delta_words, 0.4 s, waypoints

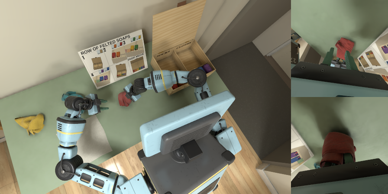R -30 990 304, -40 91 -9, 65 21 -73, 23. L -154 909 228, 59 79 17, -27 0 96, 36. Base. Camera 1868, 10 95 30, 99 -10 0

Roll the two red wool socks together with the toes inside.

R left 4 down 12 near 1 tipleft 1 open 1 L right 0 tipaway 0 B500500500
